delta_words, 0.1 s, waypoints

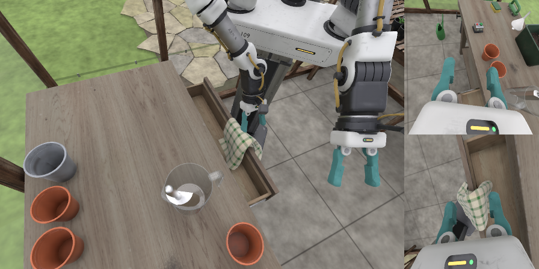R 206 548 382, 20 88 -43, -92 1 -40, 60. L 308 349 124, 1 58 -81, -100 0 -1, 59. Camera 1511, 5 85 52, 100 -5 0

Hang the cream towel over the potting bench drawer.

done
